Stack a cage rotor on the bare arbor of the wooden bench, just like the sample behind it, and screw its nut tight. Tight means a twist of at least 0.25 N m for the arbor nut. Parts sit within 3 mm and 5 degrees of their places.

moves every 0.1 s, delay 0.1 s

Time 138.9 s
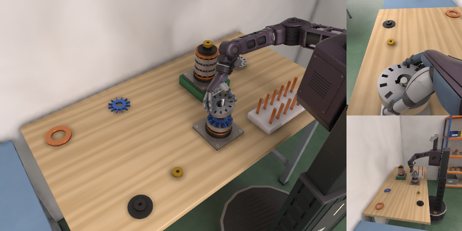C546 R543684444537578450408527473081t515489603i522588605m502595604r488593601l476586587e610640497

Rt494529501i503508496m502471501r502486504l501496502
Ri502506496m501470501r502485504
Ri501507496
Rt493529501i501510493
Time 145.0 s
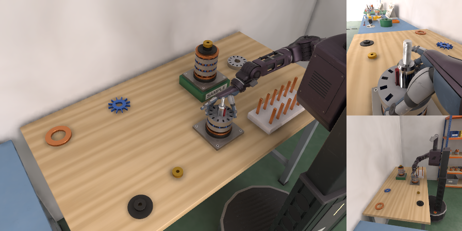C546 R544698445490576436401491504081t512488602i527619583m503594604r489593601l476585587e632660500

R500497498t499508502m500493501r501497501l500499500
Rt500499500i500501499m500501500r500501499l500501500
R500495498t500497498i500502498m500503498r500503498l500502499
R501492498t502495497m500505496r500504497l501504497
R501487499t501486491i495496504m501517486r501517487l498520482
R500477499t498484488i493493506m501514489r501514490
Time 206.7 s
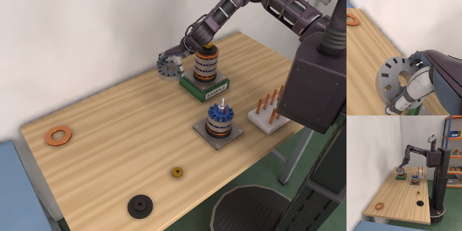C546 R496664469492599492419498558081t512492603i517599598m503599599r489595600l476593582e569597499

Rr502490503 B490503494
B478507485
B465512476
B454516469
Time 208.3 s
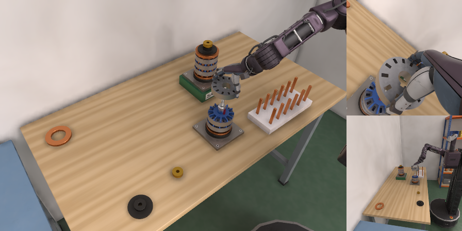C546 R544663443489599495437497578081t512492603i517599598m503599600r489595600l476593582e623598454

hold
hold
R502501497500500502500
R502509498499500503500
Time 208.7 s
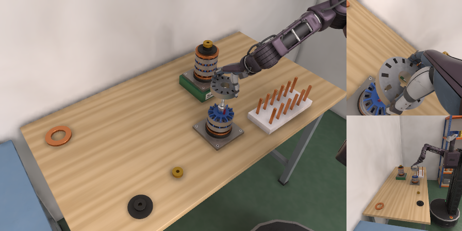C546 R544663444490599495437498577081t512492603i517599598m503599600r489595600l476593582e622598454

R503518498498499503500
R503521498
R502523498500500502500
R501522498e494516501
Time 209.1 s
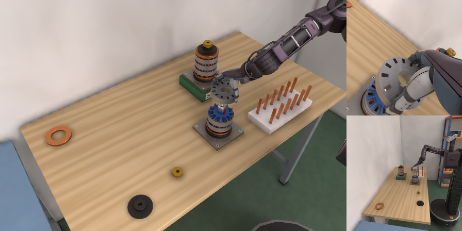C546 R544670444486599492436497577081t512492603i517599598m503599600r489595600l476593582e623603456

R501518498e495511500
R501511498500500500500
R501503498
hold
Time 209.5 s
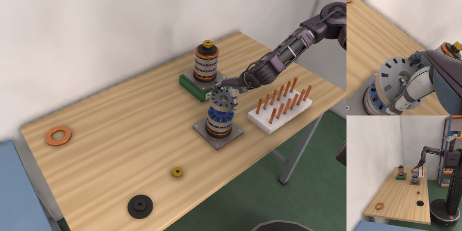C546 R544679444485599492437497577081t512492603i517599598m503599600r489595600l476593582e622608457

hold
R500496499
R500498499
R500500499
R500501499
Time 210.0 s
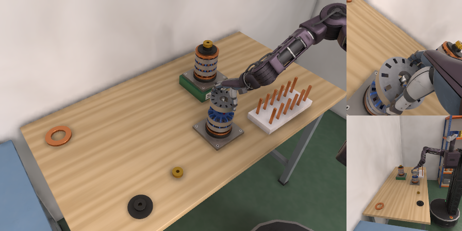C546 R544680444486599492437497577081t512492603i517599598m503599600r489595600l476593582e621609457

R500501500
R500501500
R500501500e499509501
R500501499e500512502
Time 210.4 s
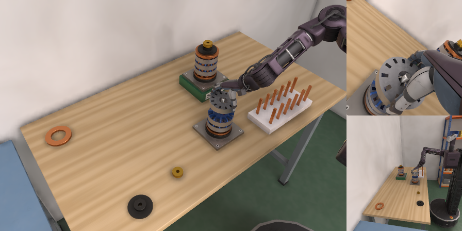C546 R544682444486599492437497577081t512492603i517599598m503599600r489595600l476593582e621610457

R500501499e502513503
R501501498e500508501
R501500498e499504500
R501500498e498501499
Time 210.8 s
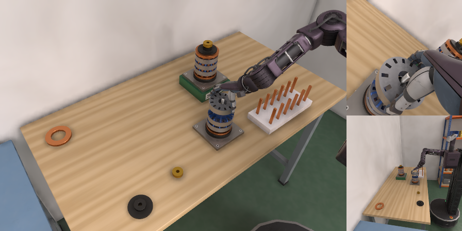C546 R544684445486599492437497577081t512492603i517599598m503599600r489595600l476593582e622615458

R500501499e498501499
R501502499
R501501499
hold
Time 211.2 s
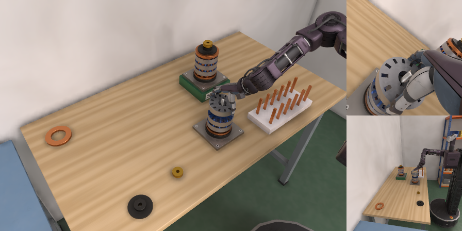C546 R544685445486599492437497577081t512492603i517599598m503599600r489595600l476593582e621616458

hold
R500496498
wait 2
R501498499
R501500499
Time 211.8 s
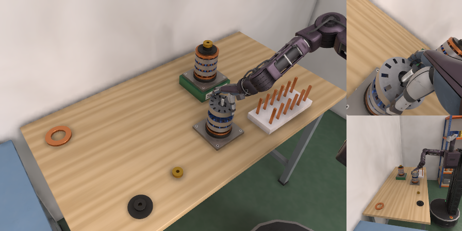C546 R544686444486599492437497577081t512492603i517599598m503599600r489595600l476593582e621616458

R501502498
R500503498501500499500
R500503498
R500502499
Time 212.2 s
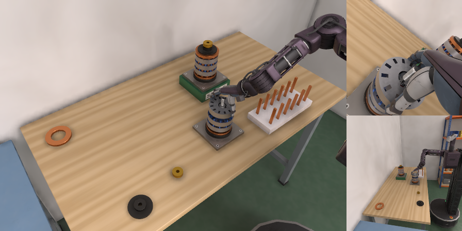C546 R544688444486599492437497577081t512492603i517599598m503599600r489595600l476593582e621618458

hold
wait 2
R501496498
R501497498500500501500
R501498498
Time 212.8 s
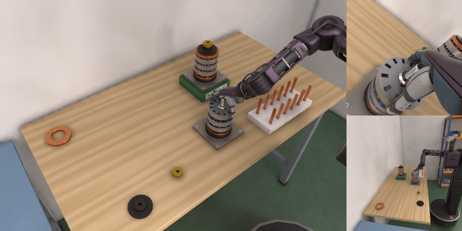C546 R544690445487599493437497577081t512492603i517599598m503599600r489595600l476593582e620619458

R501499498499501501500
R501500498
R500500498
R500500498
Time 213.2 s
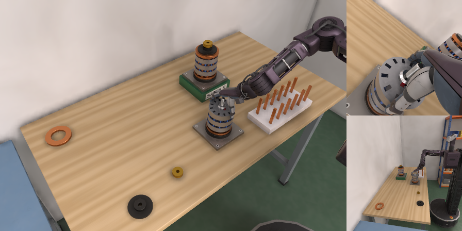C546 R544691444485599491437498578081t512492603i517599598m503599600r489595600l476593582e621620458

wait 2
R500501498t499524503i499491504m501490503r501492502
Rt499508502i500497501m500497501r501497501
R500500498t500499499i500501499m500501499r500501499l500501499
R500498499t501496499i500503498m500503498r500503498l500503497
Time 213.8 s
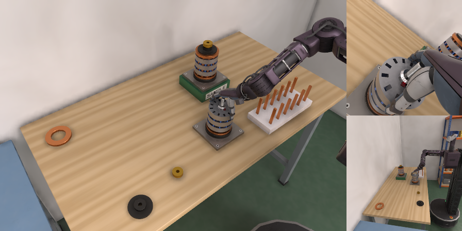C546 R544691444485599492437497578081t512492603i517600597m503600600r489595600l476593582e621621458

R500493498t502495498i500505496m500505496r500505497l500504497
R501485498t500485490i500509493m500510491r501513490l498514485
R501472499t498483489i500507495m500508493r501510492l497512487e503479500
R500461499r501507494l498508491e506471500
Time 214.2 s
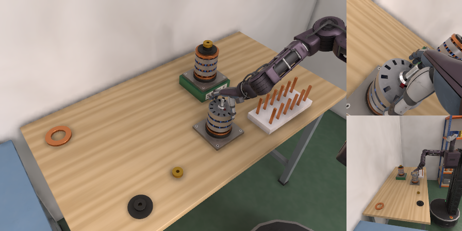C546 R544689444485599492437497578081t513485600i518606593m503606595r489602595l476598578e621619458

R500458499t500491493i500501499r500504496e506470499
R500463498e506477499
R500476499t501498498e504484499
hold
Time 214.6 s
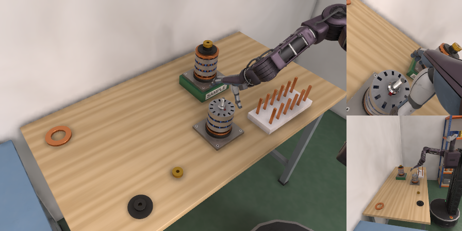C546 R544674444485599492437497578081t512470590i518610590m503610591r489610588l474606569e623609458

Rt500499499
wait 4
R500500499
hold
hold
hold
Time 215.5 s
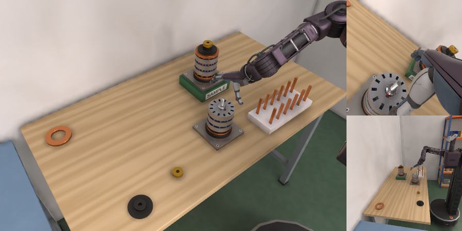C546 R544672444485599492437497578081t512469589i518610590m503610591r489611587l474606569e624607458

Rt500500501i500499501m500499501
Rt500504504i498495505m500487505r500493505l500498502
Rt502510509i496488510m500450502r500464510l501485514
Rt501516512i496482512m501433482r501431491l505449516
Rt500516510i497484509m502446468r502435470l508432493
Rr504462462l506446467
